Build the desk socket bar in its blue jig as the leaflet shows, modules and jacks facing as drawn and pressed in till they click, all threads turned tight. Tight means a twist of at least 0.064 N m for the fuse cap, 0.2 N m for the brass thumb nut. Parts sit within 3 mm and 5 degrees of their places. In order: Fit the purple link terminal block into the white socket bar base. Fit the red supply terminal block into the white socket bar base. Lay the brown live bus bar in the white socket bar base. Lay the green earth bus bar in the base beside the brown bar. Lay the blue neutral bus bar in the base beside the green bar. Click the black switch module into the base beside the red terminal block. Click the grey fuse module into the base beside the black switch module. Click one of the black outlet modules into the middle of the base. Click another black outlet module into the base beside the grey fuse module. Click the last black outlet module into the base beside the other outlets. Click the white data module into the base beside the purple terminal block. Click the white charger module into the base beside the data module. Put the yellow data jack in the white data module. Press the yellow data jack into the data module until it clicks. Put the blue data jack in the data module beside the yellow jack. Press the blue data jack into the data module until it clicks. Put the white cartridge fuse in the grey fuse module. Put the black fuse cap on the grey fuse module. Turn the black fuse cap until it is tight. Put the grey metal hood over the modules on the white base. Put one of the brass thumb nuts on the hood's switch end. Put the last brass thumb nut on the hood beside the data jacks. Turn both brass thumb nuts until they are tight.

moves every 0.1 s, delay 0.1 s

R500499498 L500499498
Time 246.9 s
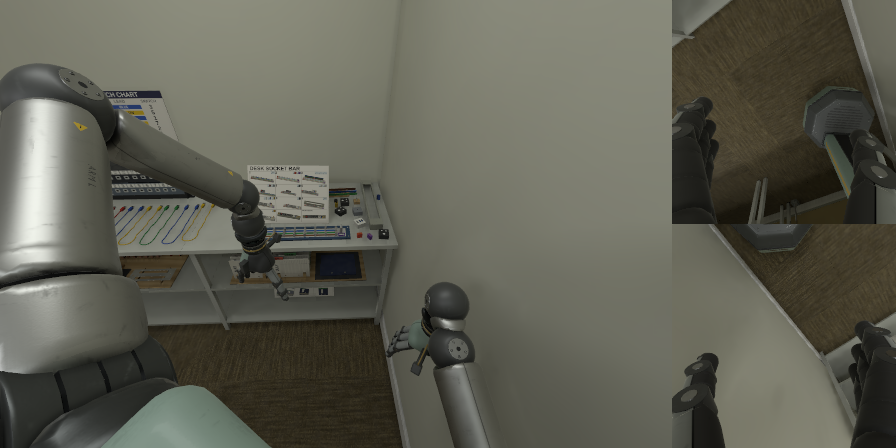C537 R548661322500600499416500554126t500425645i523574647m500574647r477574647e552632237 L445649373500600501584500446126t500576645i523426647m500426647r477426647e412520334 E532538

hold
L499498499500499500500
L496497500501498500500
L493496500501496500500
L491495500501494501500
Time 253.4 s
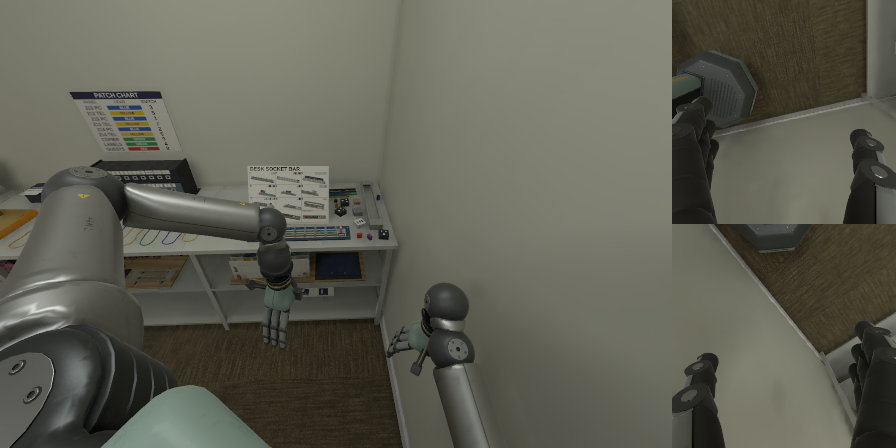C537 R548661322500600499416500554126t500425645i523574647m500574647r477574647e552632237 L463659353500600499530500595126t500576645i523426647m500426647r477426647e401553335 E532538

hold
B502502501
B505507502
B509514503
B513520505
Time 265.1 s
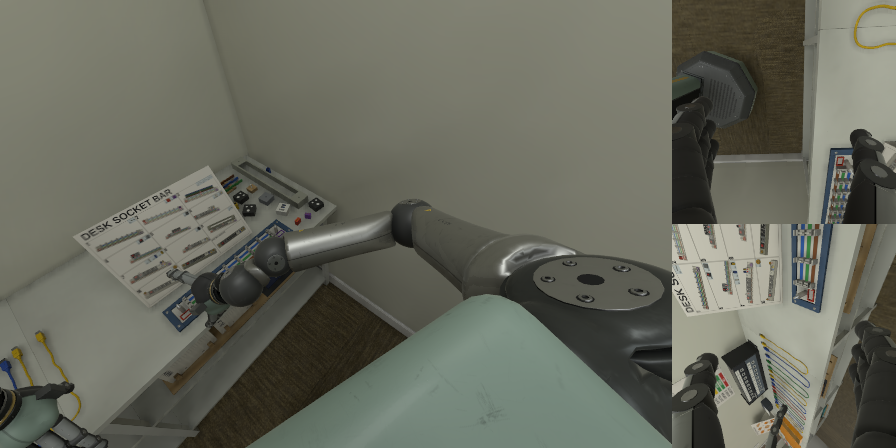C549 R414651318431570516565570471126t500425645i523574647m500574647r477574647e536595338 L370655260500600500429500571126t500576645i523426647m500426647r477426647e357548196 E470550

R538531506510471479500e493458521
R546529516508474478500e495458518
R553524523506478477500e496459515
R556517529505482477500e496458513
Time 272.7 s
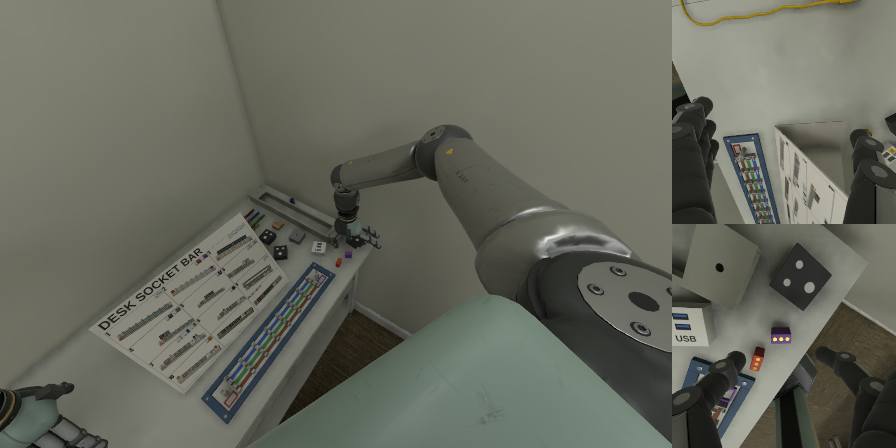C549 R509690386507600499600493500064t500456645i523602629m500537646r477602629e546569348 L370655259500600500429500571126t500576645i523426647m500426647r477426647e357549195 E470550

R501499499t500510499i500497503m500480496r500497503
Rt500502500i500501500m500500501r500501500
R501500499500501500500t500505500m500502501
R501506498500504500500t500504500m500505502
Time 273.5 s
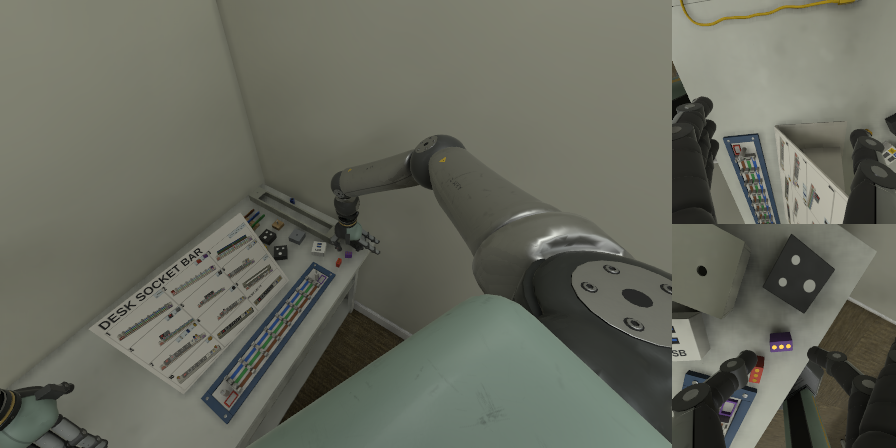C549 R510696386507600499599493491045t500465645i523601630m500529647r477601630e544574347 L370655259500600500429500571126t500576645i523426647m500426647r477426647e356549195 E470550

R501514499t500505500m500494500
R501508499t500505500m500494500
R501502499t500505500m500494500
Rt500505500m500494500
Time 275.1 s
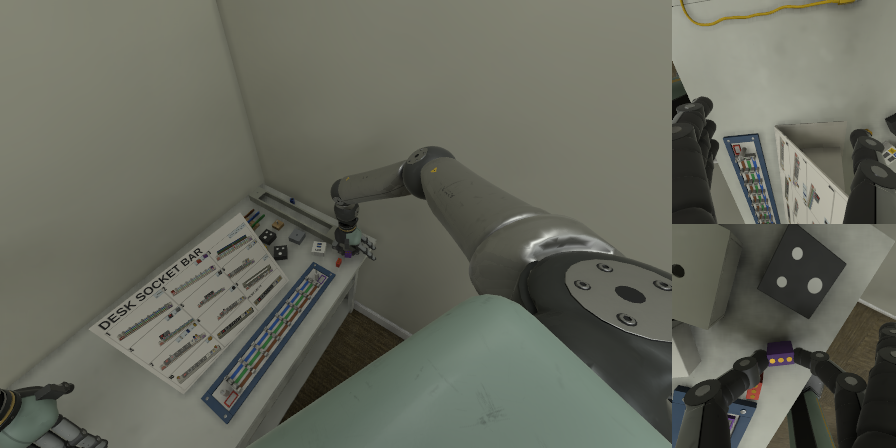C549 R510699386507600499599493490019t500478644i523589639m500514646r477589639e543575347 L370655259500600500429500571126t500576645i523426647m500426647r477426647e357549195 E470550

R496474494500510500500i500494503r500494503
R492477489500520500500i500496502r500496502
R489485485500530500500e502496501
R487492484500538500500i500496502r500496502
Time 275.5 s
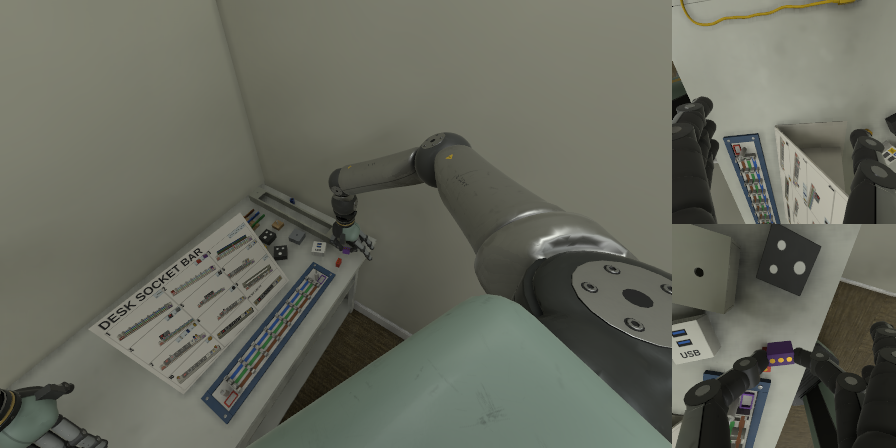C549 R506690382507600498592493462019t500478644i523585642m500514646r477585642e547570348 L370655259500600500429500571126t500576645i523426647m500426647r477426647e356549195 E470550

R485498482499541500500
R485500481499542499500
R485500481499542499500i500496502r500496502
R484499481499542500500
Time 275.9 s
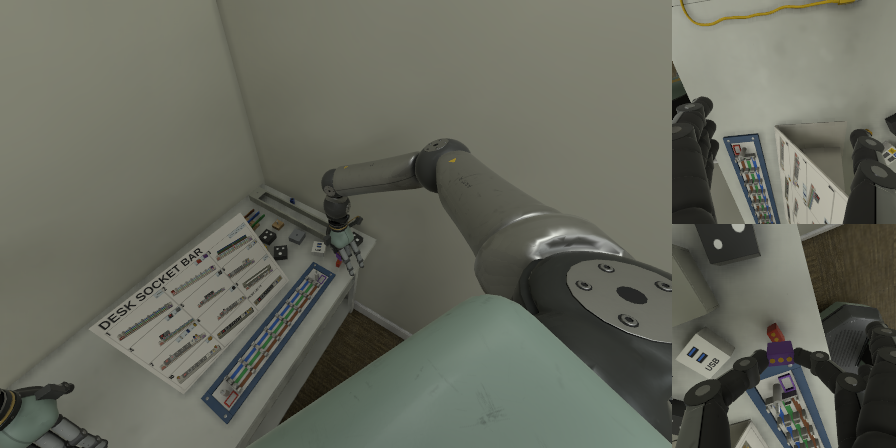C549 R499689374505600493553492415019t500478644i523581644m500514646r477581644e548575347 L370655259500600500429500571126t500576645i523426647m500426647r477426647e356549195 E470550

R485499481499542500500
R486499481500542500500
R485499481500542500500
R486499481499541500500
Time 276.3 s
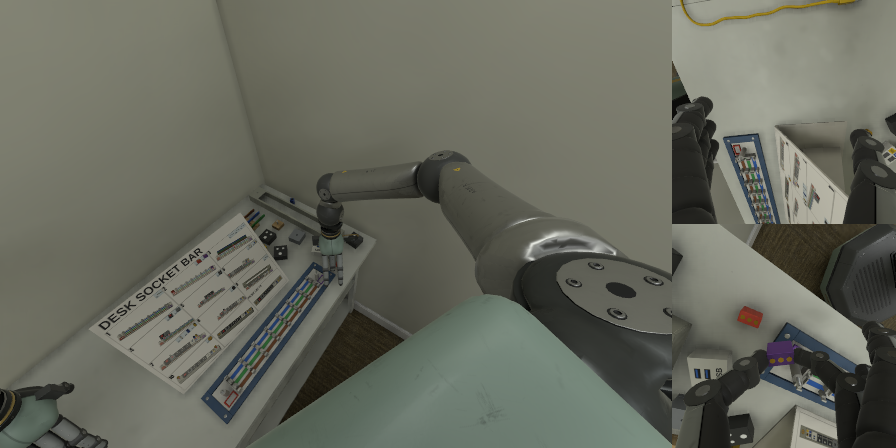C549 R491689365499600491485491402019t500478644i523579645m500514646r477579645e550580345 L370655259500600500429500571126t500576645i523426647m500426647r477426647e356549195 E470550

R487501483499540500500
R489504486499535500500
R493510490499522501500e497508497
R496514494500509501500e494507497
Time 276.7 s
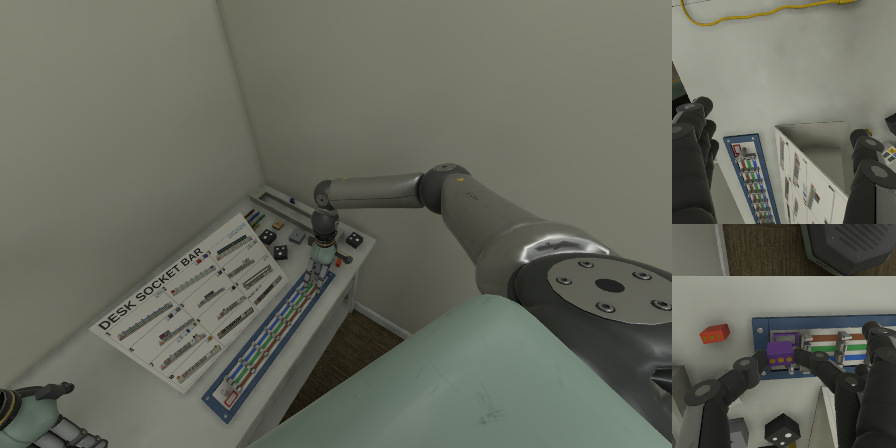C549 R487692361495600491446490416019t500478644i523579645m500514646r477579645e551585343 L370655259500600500429500571126t500576645i523426647m500426647r477426647e356549196 E470550

R499509497
hold
R502500499
hold
hold
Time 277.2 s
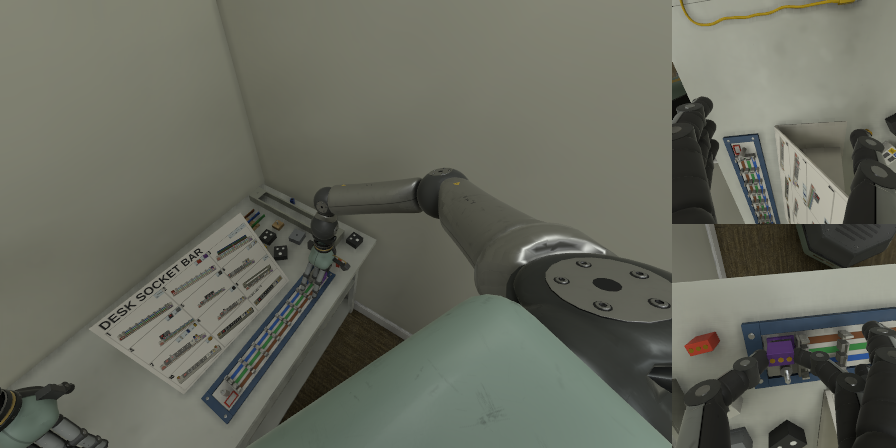C549 R487694360495600492445490417019t500478644i523579645m500514646r477579645e550586342 L370655259500600500429500571126t500576645i523426647m500426647r477426647e356549196 E470550

hold
R498502500502500500500
R495504500503499500500
R496507500
R499508500
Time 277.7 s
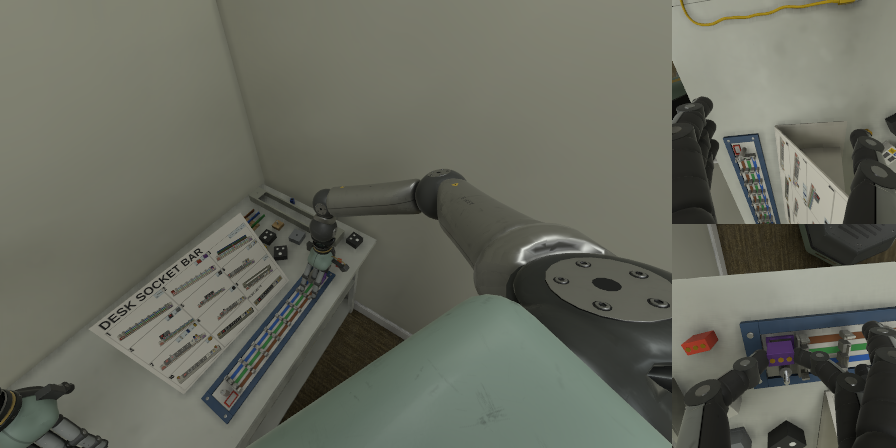C549 R485696360495600494446492416019t500478644i523579645m500514646r477579645e549587342 L370655259500600500429500571126t500576645i523426647m500426647r477426647e356549196 E470550

R501507499
R501505500501500500500
R501503500
hold
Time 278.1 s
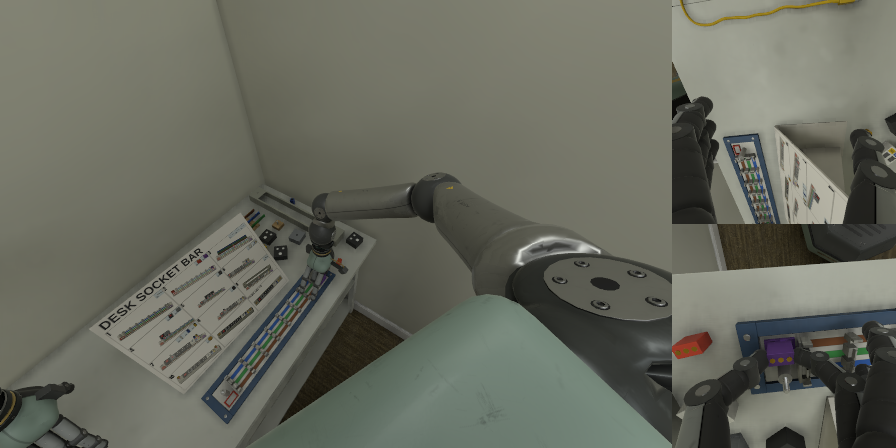C549 R485699360495600495446493416019t500478644i523579645m500514646r477579645e548588342 L370655259500600500429500571126t500576645i523426647m500426647r477426647e356549196 E470550

hold
R501497499
R501494499
R501494500
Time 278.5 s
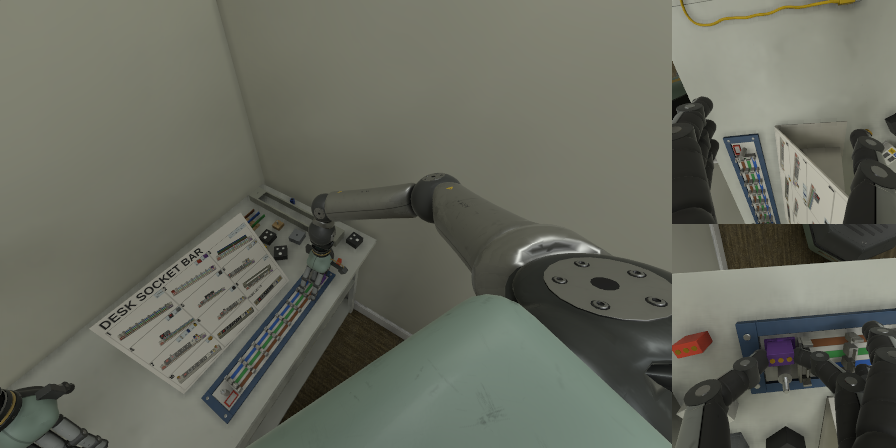C549 R485698360495600495446493416019t500478644i523579645m500514646r477579645e548588342 L370656259500600500429500571126t500576645i523426647m500426647r477426647e356549196 E470550

hold
hold
hold
R501501499
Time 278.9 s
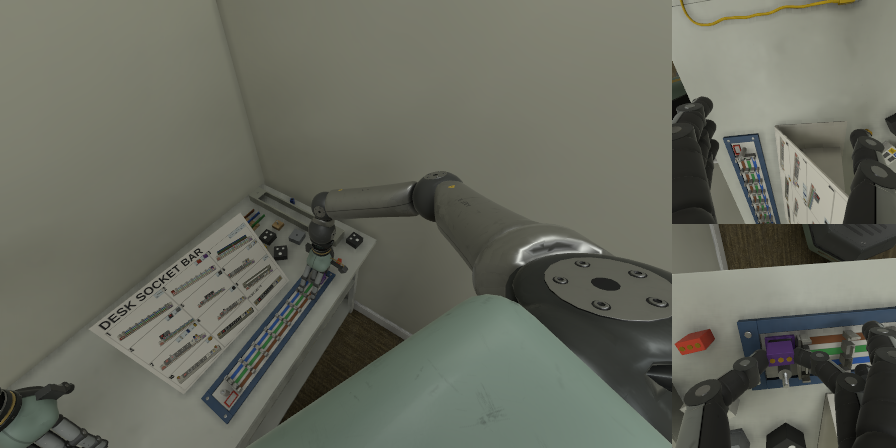C549 R485697360495600495446493416019t500478644i523579645m500514646r477579645e548588342 L370655259500600500429500571126t500576645i523426647m500426647r477426647e356549196 E470550

R501502499500500501500
R501502499
R501501500
R500501499
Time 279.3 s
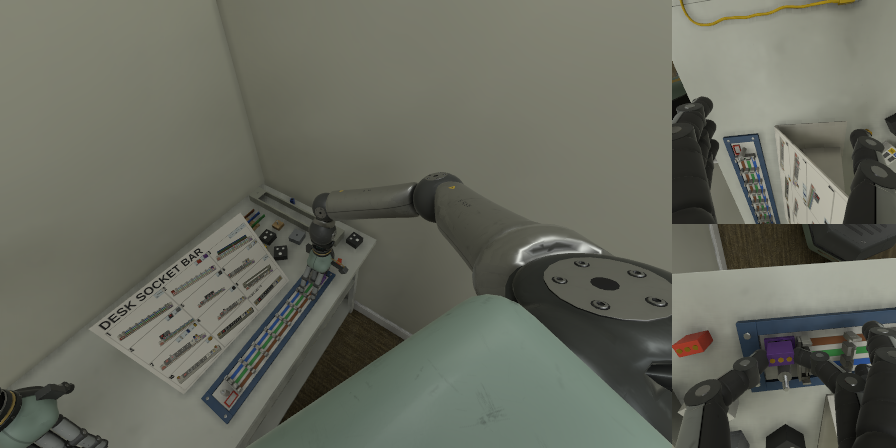C549 R485698360494600495446493416019t500478644i523579645m500514646r477579645e549588342 L370655259500600500429500571126t500576645i523426647m500426647r477426647e356549196 E470550

hold
hold
R502499499
hold
R502499500
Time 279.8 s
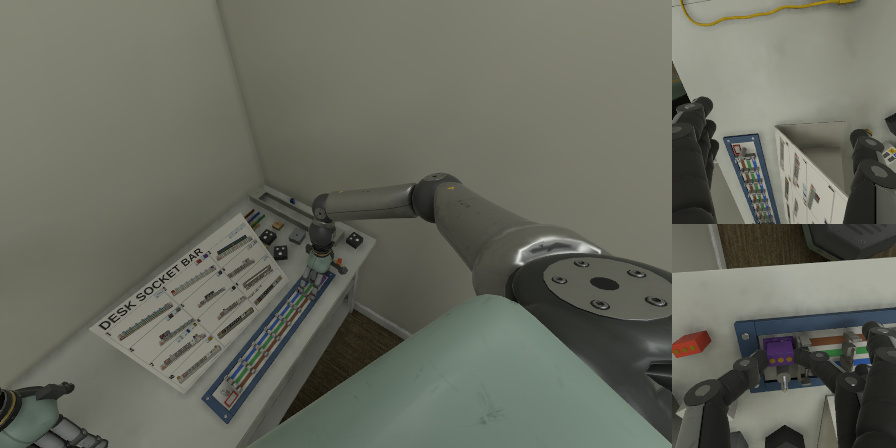C549 R485698360494600495446493416019t500478644i523579645m500514646r477579645e549588342 L370655259500600500429500571126t500576645i523426647m500426647r477426647e357549196 E470550

hold
R501499501
R501499500
R500500499
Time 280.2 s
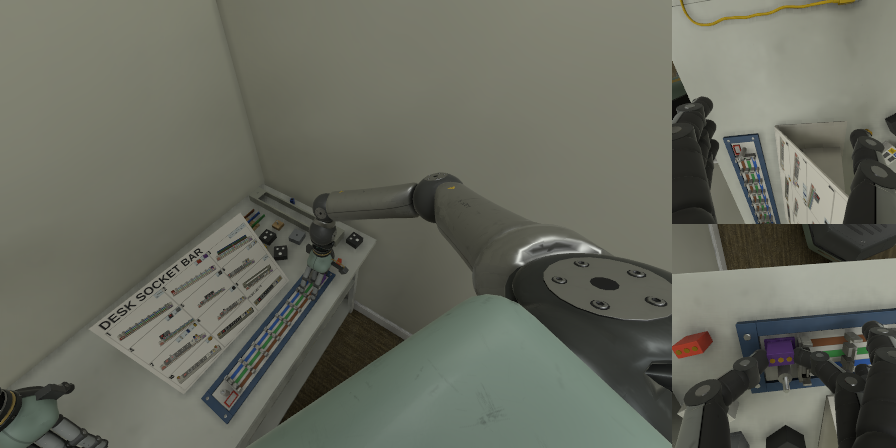C549 R485698360494600495446493416019t500478644i523579645m500514646r477579645e549588342 L370655259500600500429500571126t500576645i523426647m500426647r477426647e356549196 E470550

R501501499
R501502499
hold
hold
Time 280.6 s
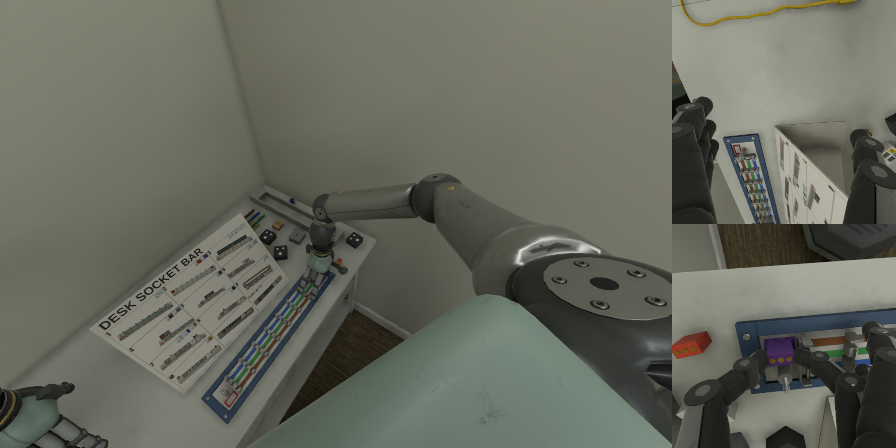C549 R485699360494600495446493416019t500478644i523579645m500514646r477579645e548589341 L370655259500600500429500571126t500576645i523426647m500426647r477426647e356549196 E470550

hold
R501502499
R501506499
R502508499
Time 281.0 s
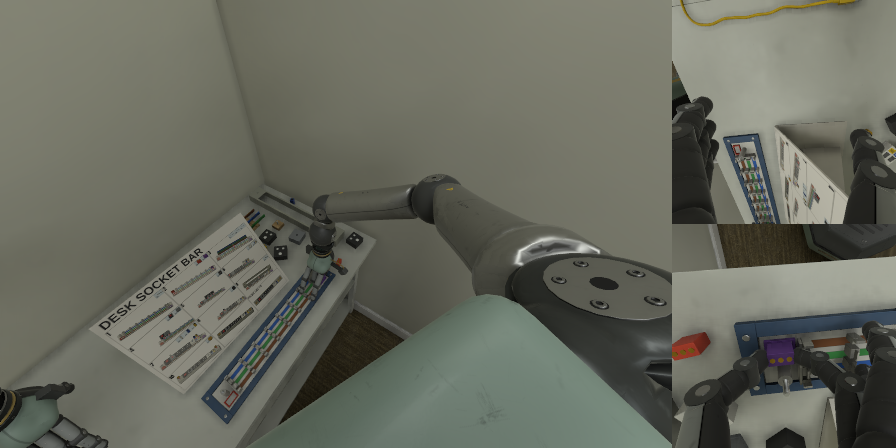C549 R485700361494600495446493416019t500478644i523579645m500514646r477579645e548589341 L370655259500600500429500571126t500576645i523426647m500426647r477426647e356549196 E470550

R502510498
R502510498
hold
hold
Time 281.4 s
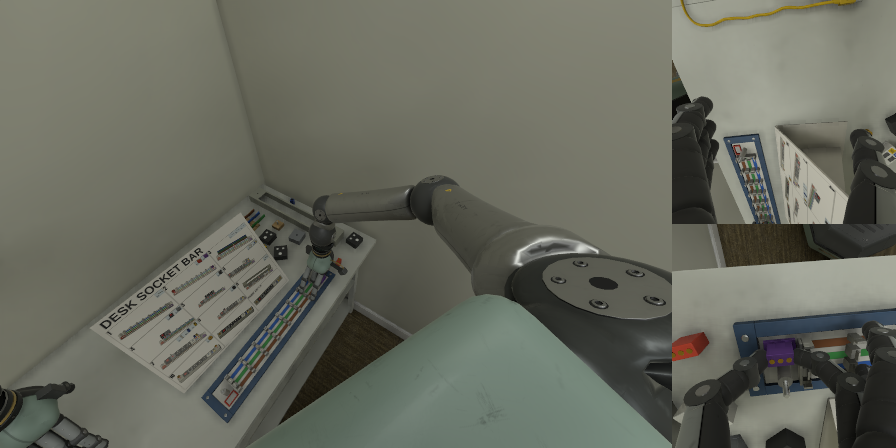C549 R484700361494600495446493416019t500477644i523579645m500514645r477579645e547589342 L369656260500600500429500571126t500576645i523426647m500426647r477426647e356549197 E470550

R502502499t500513496m500480492
R503496498t500499500m500499500
R502495498m500499500
Rm500500499
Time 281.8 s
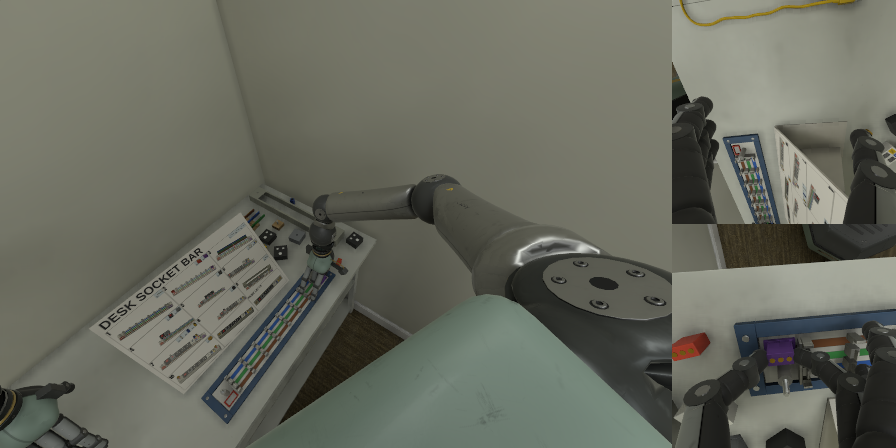C549 R485699360494600495446493416022t500476645i523579645m500516646r477579645e549589341 L370655259500600500429500571126t500576645i523426647m500426647r477426647e357549195 E470550

R501496499t500500499m500500499
Rt500499500m500500499
Rt500498499m500501499
Rt500498500
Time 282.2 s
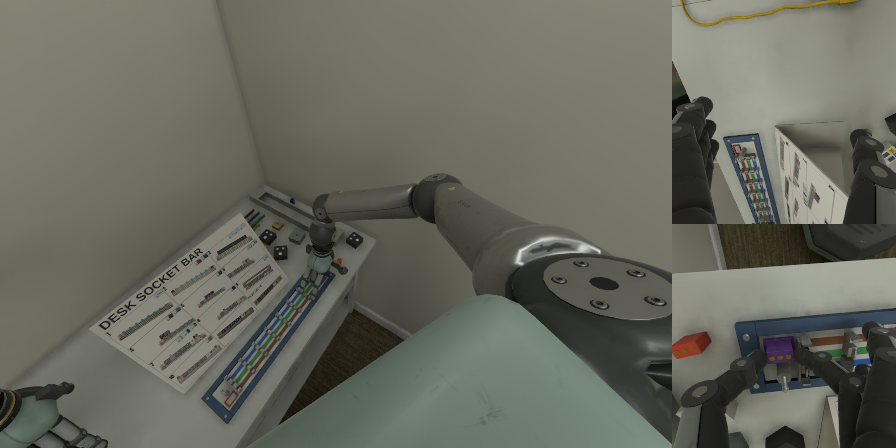C549 R485699360494600495446493416025t500474644i523579645m500517646r477579645e549588342 L370655259500600500429500571126t500576645i523426647m500426647r477426647e356549196 E470550

R501498500
R502488500t500496500i500507497m500506500r500507497
R502477500500502500500t500492500i500514492m500512501r500514492
R505474503500508500500t500489500i500517489m500515501r500517489
